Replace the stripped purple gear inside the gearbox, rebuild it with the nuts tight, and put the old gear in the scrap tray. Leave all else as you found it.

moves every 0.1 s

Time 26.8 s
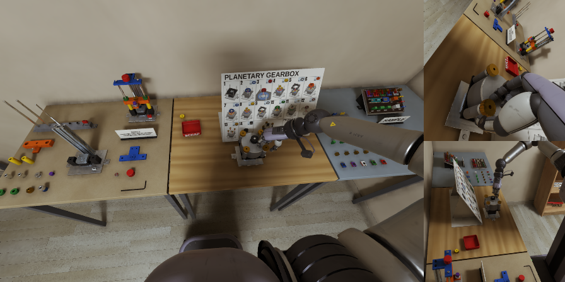C555 R553633333500600500406500533017t513518604i512560605m505536562r491534555e604555269

hold
R499499500
hold
Rt499504500i500495500
Rt499505500
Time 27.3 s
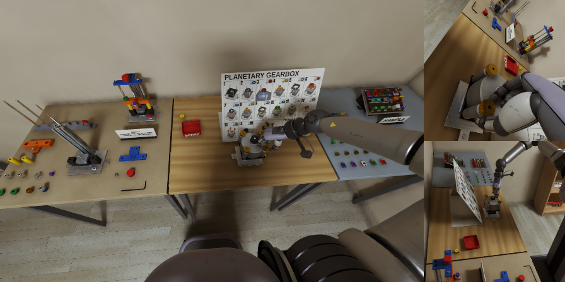C555 R553633333500600500406500534015t513520604i512558605m505536562r491534555e604555269

Rt500505500i501494500
Rt501500500i500494500
Rt500502499i500496499
Rt501507498i501493498m500500498r500500499
R500500499500496500500t501511497i502490496m500500497r500500497
R500500499500475500500
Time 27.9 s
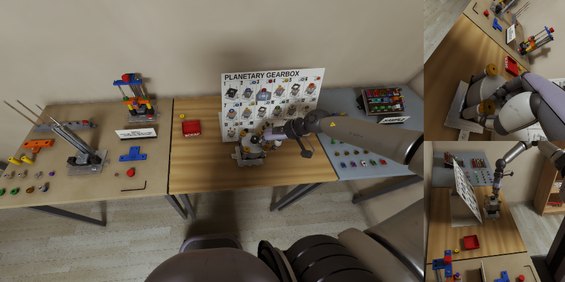C555 R553633333500600500406500533011t513522604i513555605m506536561r491534554e604555269

R500499499500451499500i501490497m500500497
R500499499500433500500t500509498m500500497r500500498
R499499500500425501500r500500498
R498499499499423501500m500500497r500500498
R498499499499422501500
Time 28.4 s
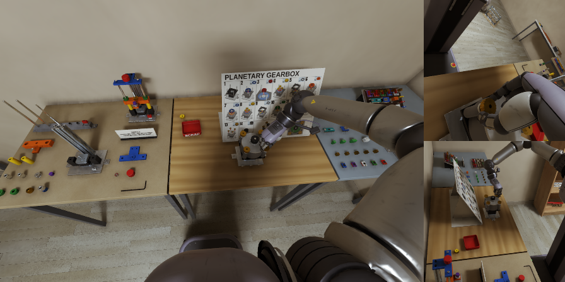C555 R554633333501600501420501440010t513524604i512556605m506536556r491534550e594556285

R498499499499422500500t500507498i502488497m500500497r500501498
R499499499499422500500
R499499499499422500500
R500498499499422500500t500509498m500501499r500501498
R500498500499422499500
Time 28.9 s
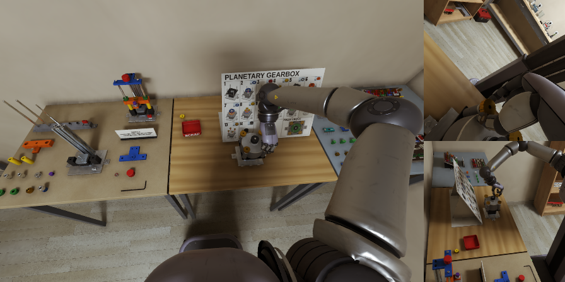C555 R554633333500600500520500402011t513522604i513555605m506537554r491535548e578555299

R500498500500423499500
R499499500500423499500
R499499500500423500500
R499499500500422500500
R499499500500422500500
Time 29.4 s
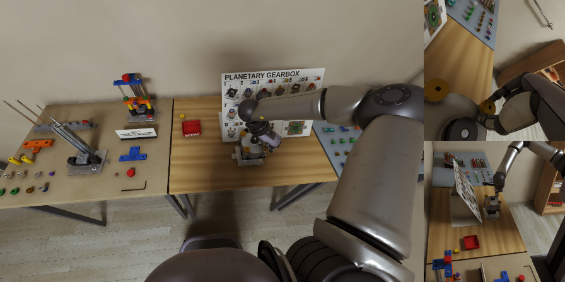C555 R554633333500600500597500475011t513522604i513555605m506537553r491535547e576548298

R499499500500422499500
R499498500500422499500
R499498500500422499500
R499499500500423499500
R498499499500423500500e546502450
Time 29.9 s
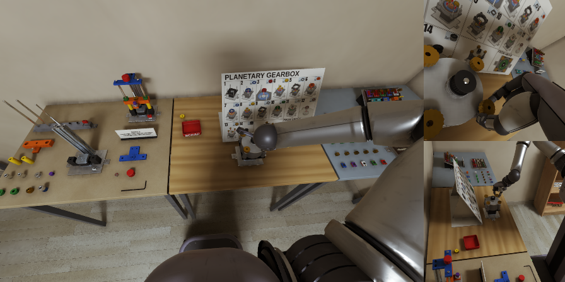C555 R554633334500600500564500577012t513521604i513554605m506537553r491535547e587542286

R498499499500426500500
R498498499501447500500
R498498499501470499500
hold
hold
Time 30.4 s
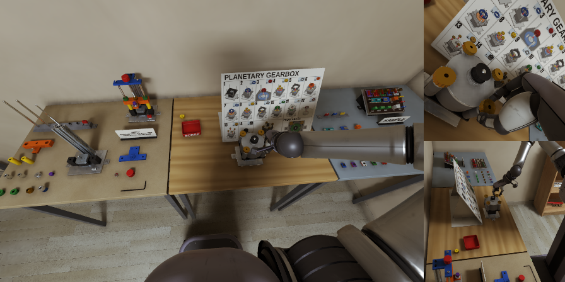C555 R553633333501600500511500599011t513523604i513555605m506537553r491535547e598543273

hold
hold
R499499500500506501500t500505499i501495499
R499499500500515500500t499500500i500500501
R499496500500535500500t500498500i500502500
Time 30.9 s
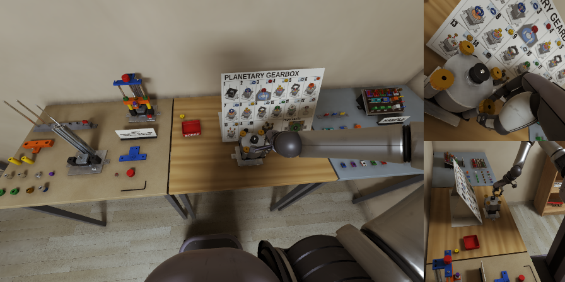C555 R553633333500600500521500598013t512522604i513557606m506537553r491535547e597543274

R499494500500555500500t500497500i500503500
R499493500501568500500e464497542
R499494499501574499500
R499496499500575499500t501499500
R499497498500576500500
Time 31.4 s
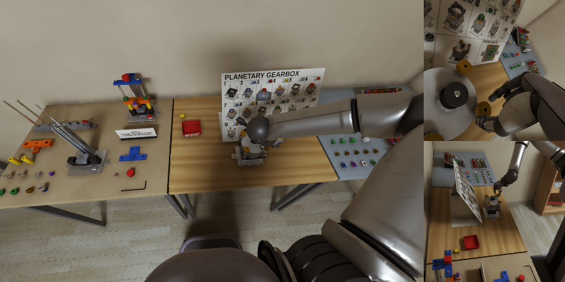C555 R554631334500600500593500537017t513519604i513559606m506537553r491535547e584542290

R498499498500576500500
R497499498500576500500i500501500m500499503r500499503
R497499498500575500500m500500505r500499504
R498499498500575500500t499500500r500499506
R498499498500576500500m500500505r500499505
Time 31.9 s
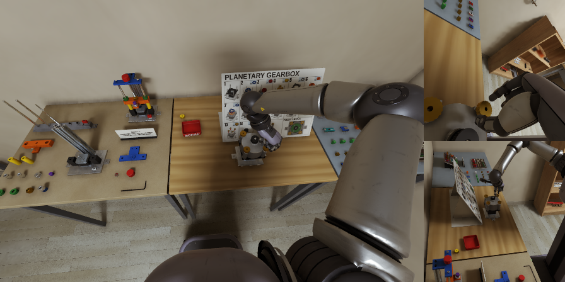C555 R554631333500600501582500443017t513519604i513560606m506537557r491534551e575548298

R498499499500576500500m500500504r500500504
R499499499500576500500m500500504
R499499499500576500500
R499499499500576501500r500500501
R499499499500576501500
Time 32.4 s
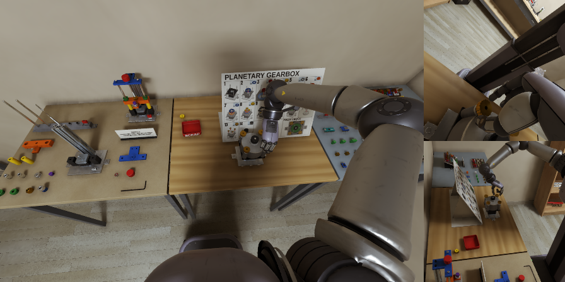C555 R554631333500600501475501403017t512519604i513560606m506537562r491534555e580554297

R499499499500576501500
R499499499500576500500
R499500499499576500500
R499502499499576501500
R499504499500576501500
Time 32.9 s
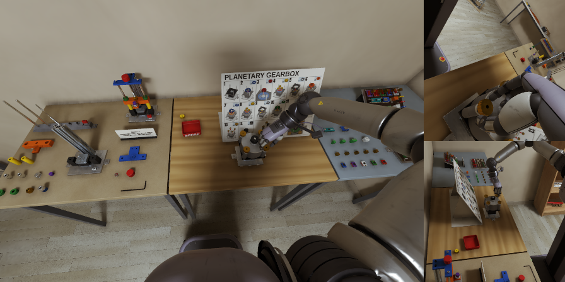C555 R554632333502600500402502478017t512519604i513560606m506537562r491534555e596554282

R498505499501572501500
R496503499501551502500
R496501500501528503500
hold
hold
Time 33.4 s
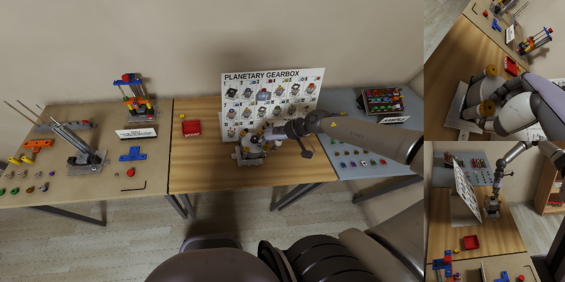C555 R553633333500600500406499534018t512519604i513560606m506537562r491534555e604555269

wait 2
Rt500505500i500494500
hold
R499499500i500494500
Rt501500500
Rt501504499i501494498m500500499r500500499
Rt501509498i502490497m500500497r500500497
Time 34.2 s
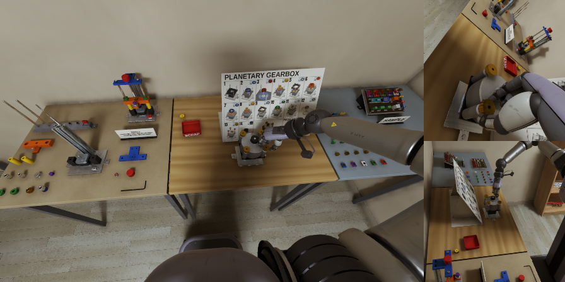C555 R553633333500600500406499534013t513521605i513556606m506537562r491534555e604555269

R500500499500487499500t501511497i502489496
R500499499500463498500i501489497m500500497
R500499499499441499500m500500497r500500498
R499499500499428500500t500508498r500500498
R498499500499423501500m500500497r500500498
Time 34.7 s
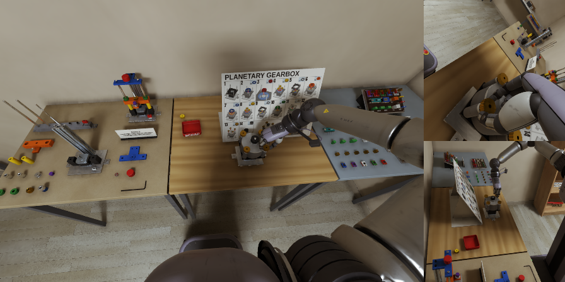C555 R554633333502600500402502481010t513524604i512557606m506537558r491534552e599555279

R498499499499422501500
R499499499499421501500t499507499m500500497r500501498
R499499499499422500500
R499499499499422500500
R499499500499422500500t500509498i502488497m500501498r500501498
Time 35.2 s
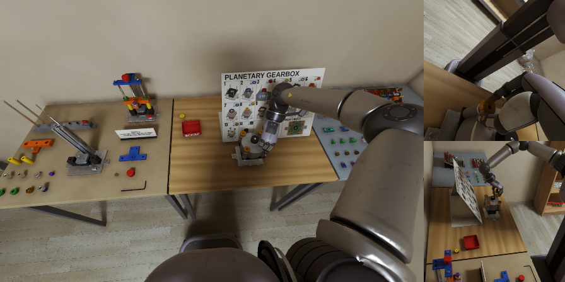C555 R554633333500600501475501403011t513523605i512555606m506537554r491535549e582555296

R499499500499422499500
R499499500499422499500
R499499500500423499500
R500499500500423500500
R499499500500423500500
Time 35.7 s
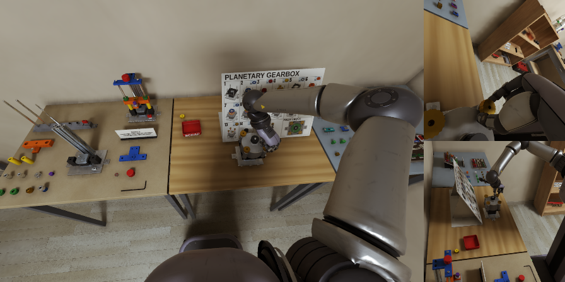C555 R554633333500600501577500436011t512522605i512555606m506538553r491536548e575550299

R499499500499422500500
R499499500499422499500
R499499500500422499500
R499499500500422499500
R498498499500422500500e542494460
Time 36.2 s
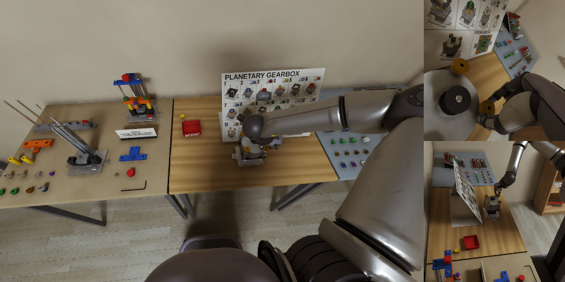C555 R554633334500600500595500531012t512521605i513554605m506538553r491536548e582542291

R498499499500423500500
R498499499500423500500
R498499499501436499500
R498498498501459499500e522505470
hold
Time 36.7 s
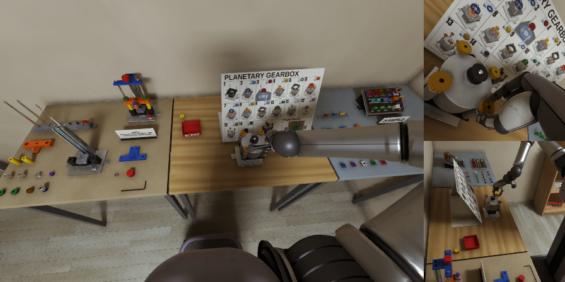C555 R553633333500600500521500598012t513522605i513555606m506538553r491536548e597543274

hold
R499499500
hold
Rt500507498i502491498
R500499500500507500500t500502499i500497499
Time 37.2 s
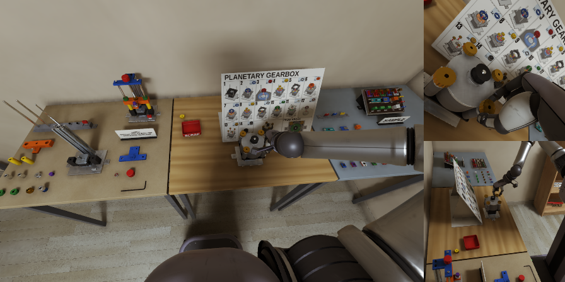C555 R553633333501600500511500599011t512523605i513555606m506538553r491536548e598544272

R500499500500515500500t500499500i500501500
R500497500500535500500t500498500i499502500
R500494500500555500500t500497500i500503500
R500493500500568500500t500496500i500504500
R499493500501574500500
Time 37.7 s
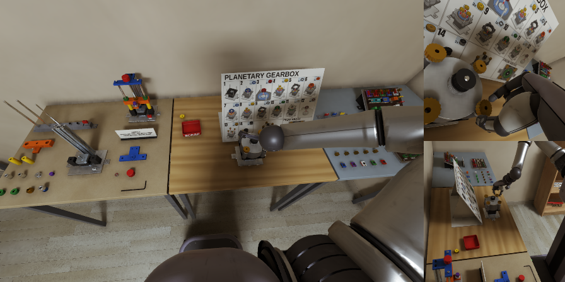C555 R554632334500600499560500580017t512519604i512559606m506538553r491536548e590542283

R498495499501575500500
R498497499501576499500t501500500m500499504r500499503
R498499498500576499500m500498506r500498505
R498499498500576500500i500499499m499499507r500498506
R497499498500576500500m499500506r500499505
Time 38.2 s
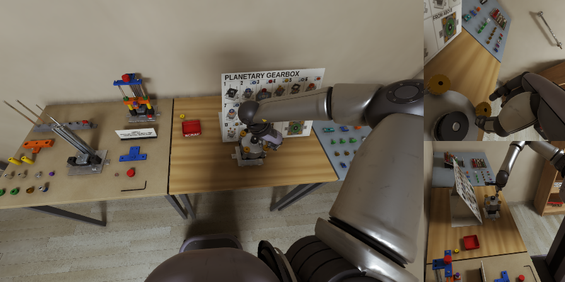C555 R554630334500600500599500483018t513518604i512561606m506536558r491534552e576544296

R498499498500576500500
R498499498500576500500m500500502
R498499499500575500500m500500501r500500501
R498499499500575500500m500500501
R499499499500576500500
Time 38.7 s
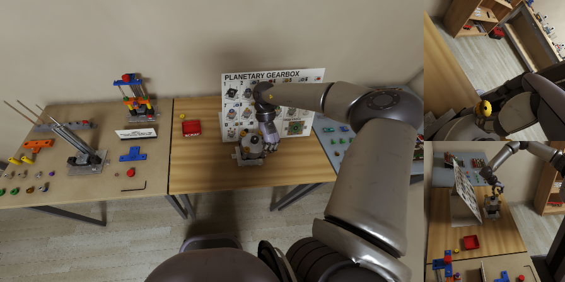C555 R554630333501600500519500402018t513518604i513560605m505536562r491534555e576552299

R499499499500576501500
R499499499500576501500
R499499499500576500500
R499499499500576500500
R499500499500576500500
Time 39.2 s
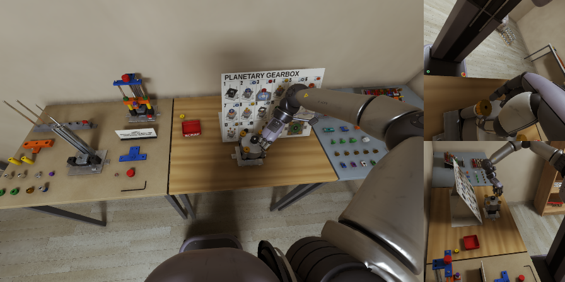C555 R554631333501600501429501430018t513518604i513560605m505536562r491534555e589554289

R499502499500576501500
R499504499500576501500
R498505499500572501500e531505450
R496503500501551502500
R496501500501528502500
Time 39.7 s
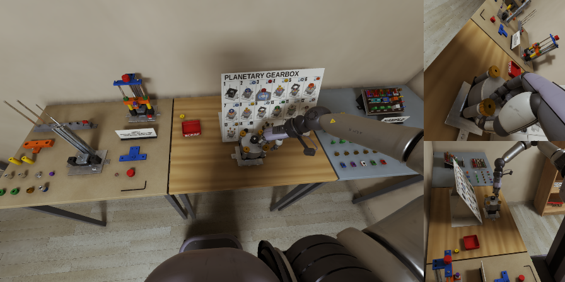C555 R553633333501600500404501528018t513518604i513561605m505536562r491534555e603555271

hold
hold
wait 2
Rt500505500i500496500
R499499500
Rt500505500
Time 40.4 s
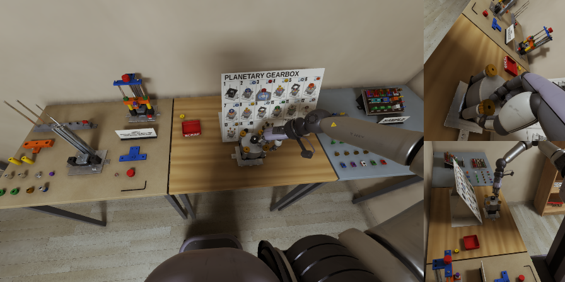C555 R553633333500600500406500533015t513520604i513559605m505536562r491534555e604555269

Rt500504500i500496500
Rt500499500i500496500
Ri500498500
Rt500505499i501497499
Rt500511497i501493498m500500498r500500498
Rt500512497i501491497m500500497
Ri501491498r500500497
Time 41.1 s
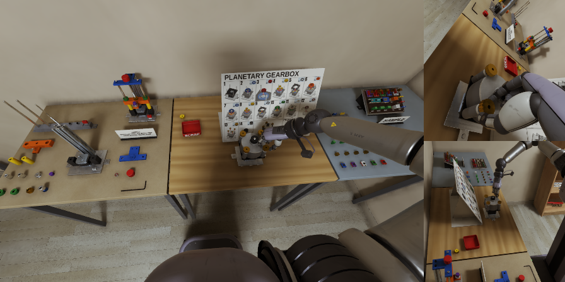C555 R553633333500600500406500533011t513523604i513556605m505537560r491534554e604555269

R499500500500487500500m500500497
R500500500500463499500m500500497r500500498
R500499500499441499500r500500498
R499499500499428500500
R498499500499424501500t500507498m500500497r500500498
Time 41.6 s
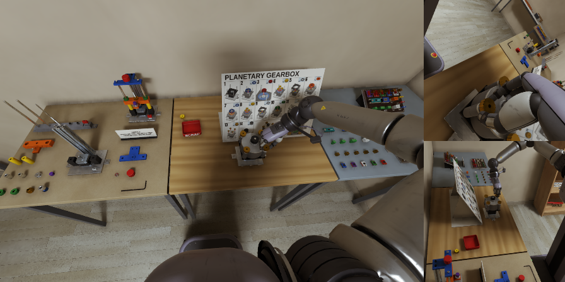C555 R554633333502600500402502480010t513524604i513557605m505537557r491534551e599556279

R498499499499422501500
R498499499499422501500r500501498
R498499499499422500500i501489497m500501498r500501498
R499499499499422500500
R499499499499422500500
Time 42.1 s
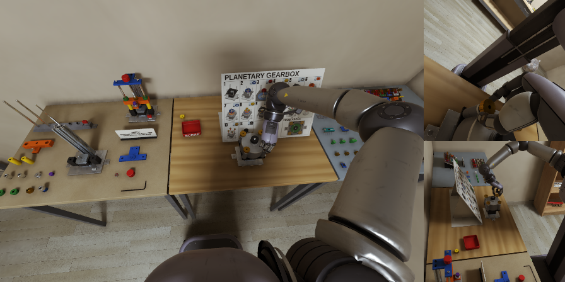C555 R554633333500600501487501401011t513523604i512556605m505538553r491535548e582556296

R499499499499422500500t500509498r500501499
R499499500499423500500t500508498i501493498
R499499500500423499500t500507499r500501499
R500499499500423499500t499504499i501497499m500500501r500501500
R500499499500422500500m500500502r500500502
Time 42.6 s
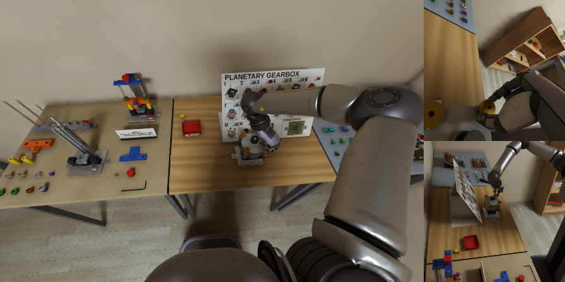C555 R554633333500600501583500445012t513522604i513556605m505538553r491536547e575550299

R499499500499422500500t500505499i501496499
R499499500499422499500t500507499i501495499
R499499499500422499500t500508499i501494499
R499499499500423500500t499509498i501493499m500500499r500500499
R499499499500423500500t499511497i501493498
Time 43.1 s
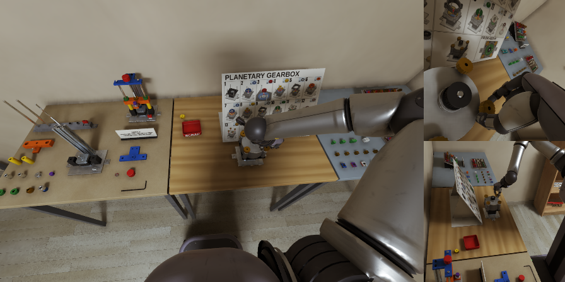C555 R554633334500600500586500551012t514522605i513555605m505538554r491536549e583543291

R499499499500423500500i501492498r500501498
R499499498500422500500i501493498m500500499e546505446
R499499498500435500500
R499499499501459500500
hold
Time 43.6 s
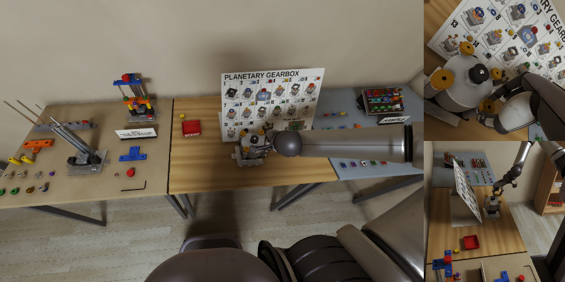C555 R553632333500600500514500599011t514523604i513556605m505538553r491537547e597543274

hold
R500499500500499500500
Rt499507498i501492498
Rt498504499i500495499
R500499500500501500500t499502500i500497500m500500501r500499501
R500499500500506500500t500501500i500499500m500500501r500500501
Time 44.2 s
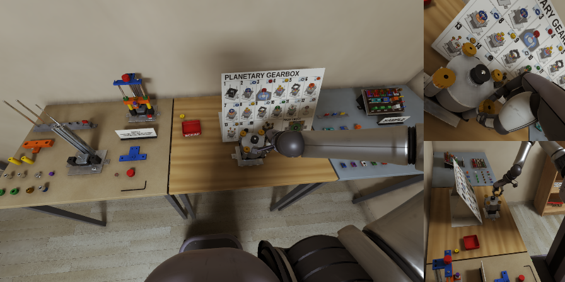C555 R553632333500600500512500599012t513522604i513556605m505538553r491536548e598543273

R500499500500515500500t500500499i500501500m500500499r500501500
R500497500500535500500t500499500i500502500m500500499r500501499
R500495500500554500500t500498500i500503500
R499493500500567500500t500499500i500502500e463496543
R498494500501573499500i500501500e460499544
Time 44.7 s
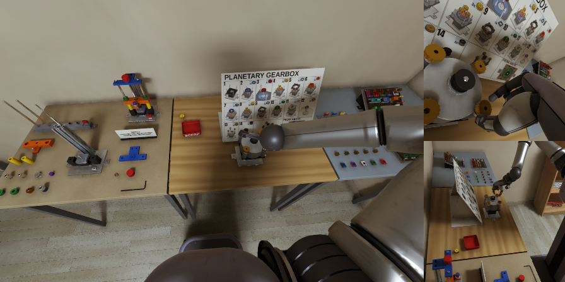C555 R554631334500600500568501573016t513519604i513559605m505538553r491537547e591541282

R498495499501575499500
R498498498500576499500i500499500
R498499498500576500500
R497499498500576500500t500499500i500500499m500499504r500498503
R497499498500576500500t499499500i500501500m500499506r500497505
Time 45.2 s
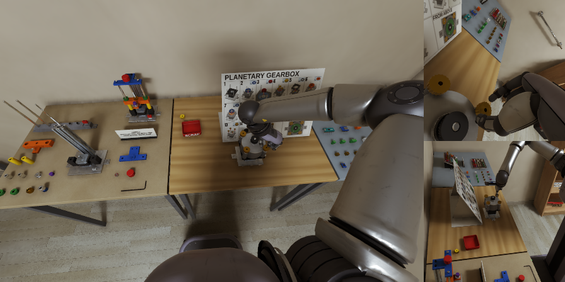C555 R554630334500600500599500483015t514520604i513558605m505537553r491537547e577545296

R498499498500576500500m500498506r500499505
R498499498500576500500t499499500m500500505r500499505
R498499499500575500500m500500504r500499504
R499499499500575500500m500501503
R499499499500576500500
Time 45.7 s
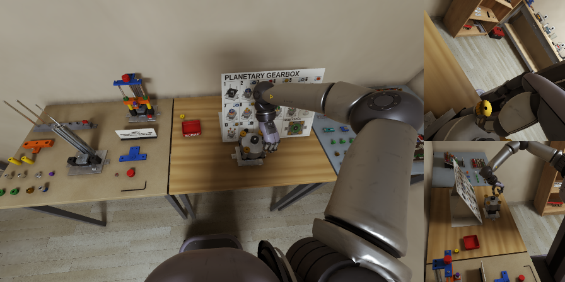C555 R554630333500600500519500402017t513519604i513560605m505536562r491534555e576552299

R499499499500576500500r500500501
R499499499500576500500
R499498499500576500500
R499499499500576500500
R499500499500576501500
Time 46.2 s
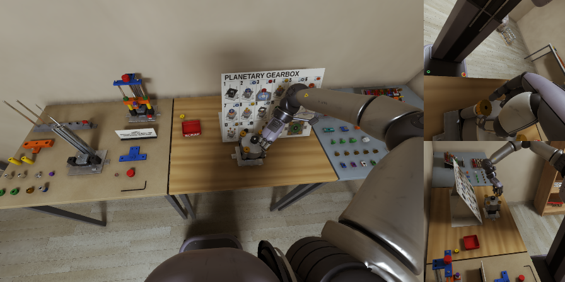C555 R554631333501600500421501438017t513519604i513560605m505537562r491534555e589554289

R499502499500576501500
R499504499500576501500
R498505499501572501500
R497503500501551502500
R496501500501528502500
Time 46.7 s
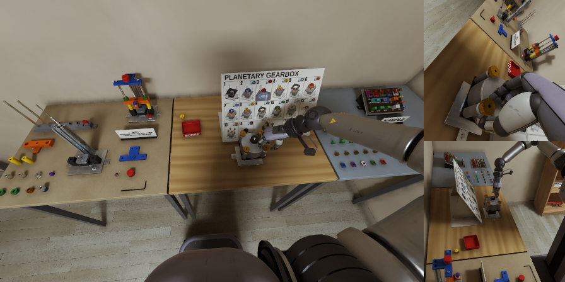C555 R554632333501600500403501524017t513519604i513560605m505537562r491534555e603555271

hold
hold
hold
hold
Rt500504500i500495500
hold
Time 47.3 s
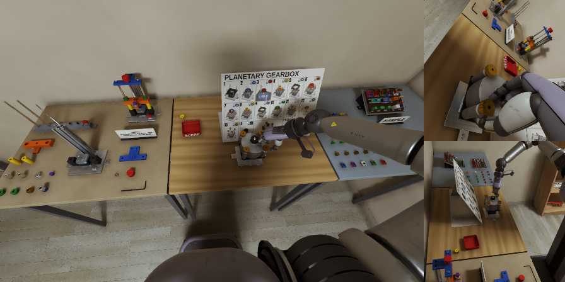C555 R553633333500600500406500533016t513519604i513559605m505537562r491534555e604555269

Rt500504500i500495500
Rt500504500i500499500
Rt500502500i500496499
Rt500506499i501492498m500500498r500500498
Rt500509498i501489497m500500497
Rr500500497
R500499500500487500500t501510497i502489497m500500497
R500500500500463499500i502489497m500500497r500500498
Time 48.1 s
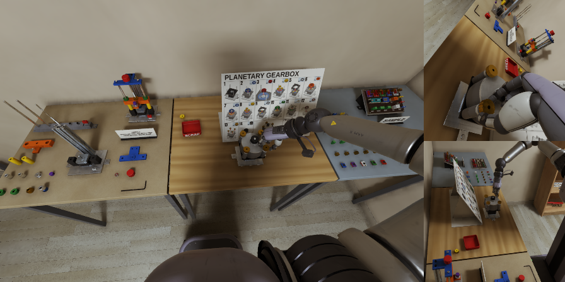C555 R553632333500600500405500530011t513523604i513555605m505537559r491534553e604555269

R500500500499441499500r500500498
R499499500499428500500t500508498m500500497r500500498
R499499499499423501500
R499499499499422501500m500500498r500500498
R499499499499422501500m500500498r500501498
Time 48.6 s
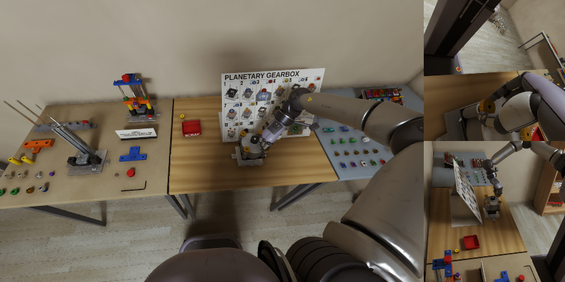C555 R554633333501600501420501440010t513524604i513557605m505537555r491534550e592556287

R499499499499422500500
R499499499499422500500
R499499499499422500500m500501499r500501498
R499499499499422499500
R499499500499422499500
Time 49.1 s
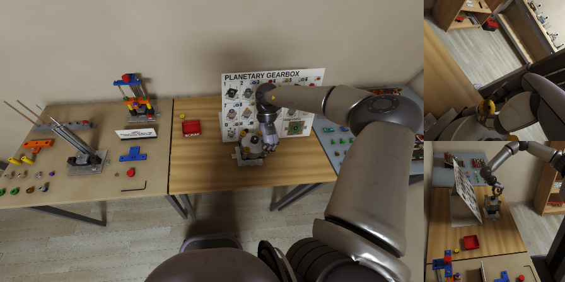C555 R554632333500600500531500405011t513523604i513555605m505538553r491535547e577554299

R499499500500422499500
R500499500500423500500
R500499500500423500500
R500499500499422499500
R499499500500422499500
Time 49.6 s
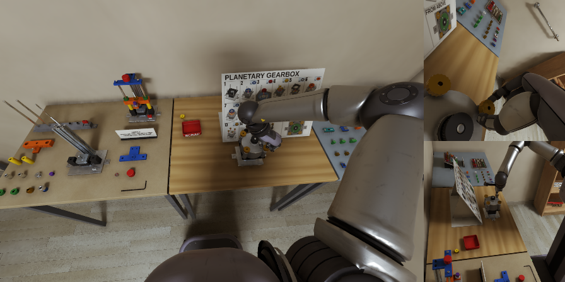C555 R554632333500600500599500487012t513522604i513554605m505538553r491535547e576546297

R499499500500422499500
R499499500500423500500
R498499500500423500500i501491498r500501500e541495460
R498499499500422500500
R498499499500422499500
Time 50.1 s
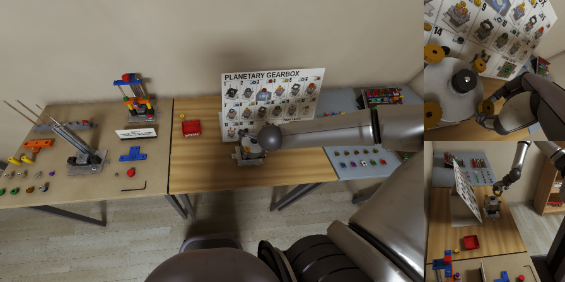C555 R554632334500600499555501583012t513521604i513554605m505538553r491536547e590542284

R498499499501435499500
R498499499501459499500t499511497
hold
hold
hold
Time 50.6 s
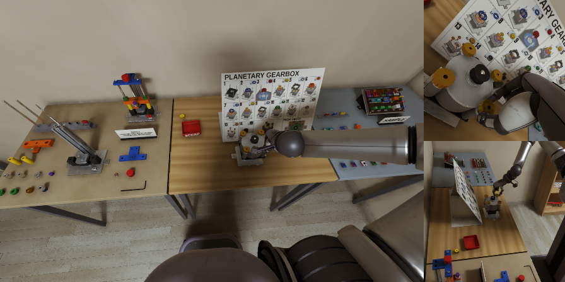C555 R553632333501600500511500599011t513523604i513555606m506538553r491536547e598543273

hold
R500499500500506500500t500507499i501492498e501503502
R500499500500515500500t500502499i500497499
R500497500500535500500t500499500i500501500
R500495500500554500500t500498500i500502500
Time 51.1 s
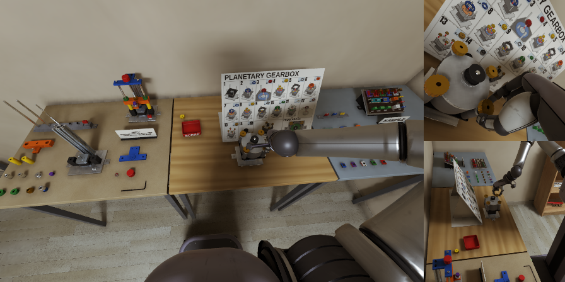C555 R554632334500600500535500594014t513521604i513556606m506538553r491536547e597543275

R499493500500568500500t500497500i500504500
R498493500501573500500i500504500
R497495499501575499500t501498500
R498497498500576499500t500499500i500503500m500500501r500500501
R498499498500576500500t500501500i500501500m500499504r500499504
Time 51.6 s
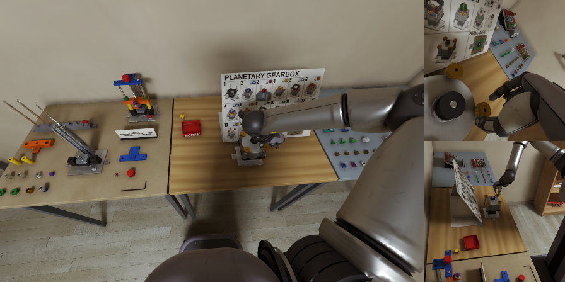C555 R554630334500600500599500516019t513518604i513561606m505538553r491536547e581542292

R498499498500576500500t500501500m500498506
R498499498500576500500i500499500m500499506r500499504
R498499498500576500500m500500505r500499504
R497499498500576500500m500501504r500499504
R498499499500575500500m500500502
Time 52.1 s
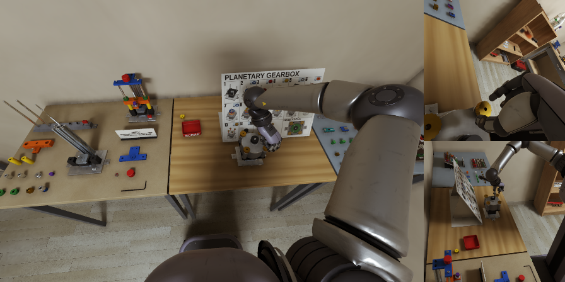C555 R554630333500600500559500419017t513519604i513560606m506537561r491534554e574549299

R498499499500575500500m500500502r500499502
R499499499500576500500
R499499499500576500500
R499499499500576500500
R499499499500576500500
